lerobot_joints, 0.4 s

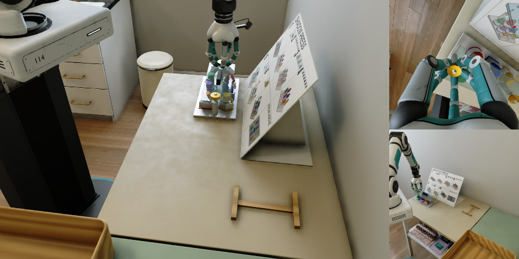R joints -57 51 89 0 40 148, 382 498 865, 0 0 -100, -3 -100 0, 25, tips 0 -20 147, 21 -6 147, 12 17 147, -11 17 146, -19 -6 147. Torso joints 745. Base. Camera 834 -488 1418, -39 68 -62, 87 49 -1
{"j1.pos": -57.0, "j2.pos": 51.2, "j3.pos": 88.8, "j4.pos": 0.4, "j5.pos": 40.0, "j6.pos": 148.2, "grip.pos": 16, "thumb_x.pos": 0.0, "thumb_y.pos": -20.5, "thumb_z.pos": 146.9, "index_x.pos": 20.5, "index_y.pos": -6.3, "index_z.pos": 146.9, "middle_x.pos": 12.2, "middle_y.pos": 16.8, "middle_z.pos": 146.7, "ring_x.pos": -11.3, "ring_y.pos": 16.9, "ring_z.pos": 146.4, "little_x.pos": -19.3, "little_y.pos": -6.1, "little_z.pos": 147.0, "t1.pos": 744.6, "forward.pos": 0.0, "left.pos": 0.0, "turn_left.pos": 0.0}

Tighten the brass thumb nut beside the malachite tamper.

{"j1.pos": -56.9, "j2.pos": 51.1, "j3.pos": 88.7, "j4.pos": 0.4, "j5.pos": 40.1, "j6.pos": 165.3, "grip.pos": 7, "thumb_x.pos": 0.0, "thumb_y.pos": -10.4, "thumb_z.pos": 142.2, "index_x.pos": 6.4, "index_y.pos": -3.7, "index_z.pos": 139.9, "middle_x.pos": 4.4, "middle_y.pos": 6.6, "middle_z.pos": 140.4, "ring_x.pos": -5.3, "ring_y.pos": 4.1, "ring_z.pos": 138.9, "little_x.pos": -6.3, "little_y.pos": -1.7, "little_z.pos": 140.2, "t1.pos": 744.7, "forward.pos": 0.1, "left.pos": -0.1, "turn_left.pos": 0.0}
